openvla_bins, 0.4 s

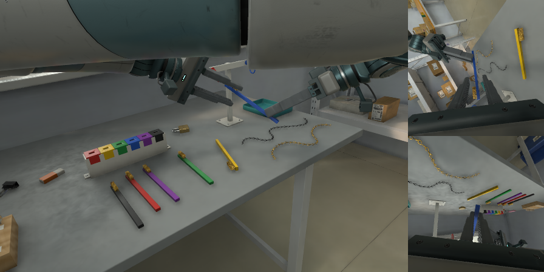R 178 -65 660, -76 39 52, -48 20 -85, 11. L 75 -111 664, 84 24 48, -47 76 44, 38. Camera 369, -9 -90 -42

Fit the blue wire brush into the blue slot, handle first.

128 128 128 128 128 128 0 145 133 137 128 128 128 75
